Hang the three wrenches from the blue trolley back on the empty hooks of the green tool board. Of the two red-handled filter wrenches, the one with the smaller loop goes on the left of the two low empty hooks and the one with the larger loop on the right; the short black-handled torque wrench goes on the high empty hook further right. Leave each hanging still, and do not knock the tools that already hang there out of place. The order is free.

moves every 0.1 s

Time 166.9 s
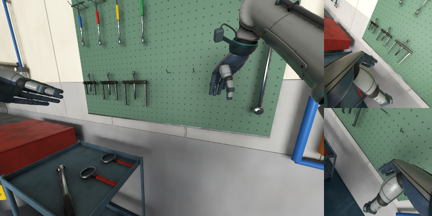C512 R550507349500600500499500600093t515490622i521603619m504605623r487605619l472601598e558525270 L423505331575539554561491421093t515510622i521397619m504395623r487394619l472398598e383561247

hold
R500498500e500498500 L500498500
R500493500e500493500 L500493500e500493500
R500486500e500486500 L500486500e500486500
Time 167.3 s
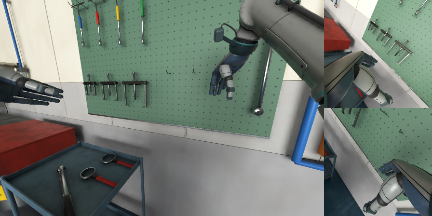C512 R550507349500600500499500600093t515490622i521603619m504605623r487605619l472601598e558525270 L423505331575539554561491421093t515510622i521397619m504395623r487394619l472398598e383561247

R500479500e495485507 L500479500e500480500
R500474500e486489518 L500475499e502476501
R500474501e489487514 L500474500e502475501
R500476501e497481504 L500476501e501476501
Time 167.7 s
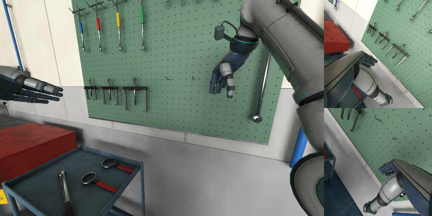C512 R550506349500600501499499600093t515490622i521603619m504605623r487605619l472601598e554528275 L423504331575539554561491421093t515510622i521397619m504395623r487394619l472398598e384560247

R500476500e500478499 L500477500e500478500
R500477500e501478499 L500478499e500479499
R500478501e501478499 L500479499e500479499
R500477501e500478500 L500478500e500478500
